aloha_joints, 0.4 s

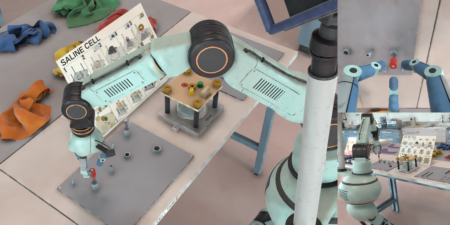R joints -38 42 72 -6 59 -20, 471 373 112, 0 0 -100, 49 87 0, 32, tips 0 -24 146, 21 12 146, -21 12 147. Torso joints 269. Base. Camera -181 870 1100, 43 -57 -70, -80 -60 -1
[-0.660, 0.733, 1.260, -0.108, 1.036, -0.347, 0.23, 0.000, -0.024, 0.146, 0.021, 0.012, 0.146, -0.021, 0.012, 0.147, 0.269, 0.000, 0.000, 0.000]

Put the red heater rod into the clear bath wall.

[-0.657, 0.761, 1.280, -0.111, 0.989, -0.344, 0.23, 0.000, -0.024, 0.145, 0.021, 0.012, 0.146, -0.021, 0.012, 0.146, 0.269, 0.000, 0.000, 0.000]
